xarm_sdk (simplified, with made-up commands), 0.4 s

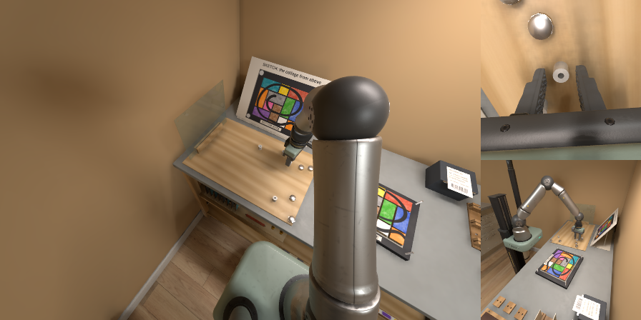R 494 235 38, 0 0 -100, -99 17 0, 32. Base. Camera -6 188 690, 49 30 -82, 53 -85 0
arm.set_servo_cartesian([493.9, 235.3, 37.6, 179.9, -0.1, -99.6])
arm.set_gripper_position(249)
base.move(0.0, 0.0, 0.0)

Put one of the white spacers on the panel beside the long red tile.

arm.set_servo_cartesian([494.1, 235.6, 28.7, 180.0, -0.1, -99.7])
